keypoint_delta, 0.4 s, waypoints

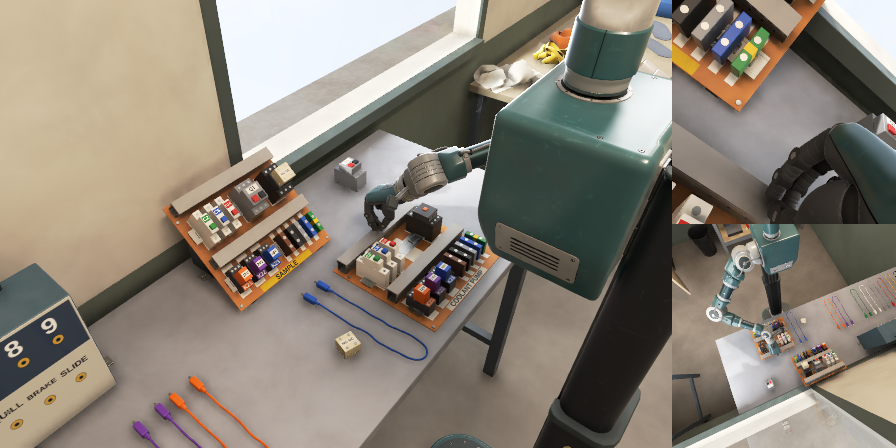R 83 835 961, -1 100 1, -77 -2 64, 0, tips 16 43 122, 23 54 124, 6 53 123, -10 40 64, -21 39 58. Base. Camera 883, -2 65 76, 100 3 0

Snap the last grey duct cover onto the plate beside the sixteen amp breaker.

R499502500500501501500501501t501507497i499497499m500497499r500500496l501501496 B500500500
